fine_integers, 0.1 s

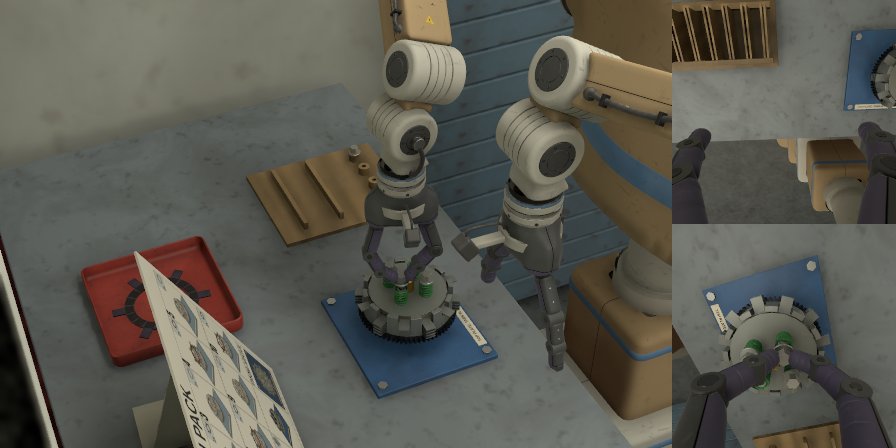R 383 -59 133, -1 0 -100, 95 -31 -1, 6, tips 0 -12 145, 0 11 146. L 347 172 249, 0 0 -100, 0 -100 0, 126, tips 0 75 146, 0 -74 147. Base. Camera 859 921 1128, -28 -71 -64, -92 39 -3
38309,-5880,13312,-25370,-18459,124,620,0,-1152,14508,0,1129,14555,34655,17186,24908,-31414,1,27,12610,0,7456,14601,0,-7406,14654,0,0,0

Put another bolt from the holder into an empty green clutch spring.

38269,-5933,12584,-25381,-18429,92,0,0,275,13810,0,-1065,13459,34678,17176,24900,-31417,2,30,12610,0,7457,14601,0,-7407,14654,1,-2,1
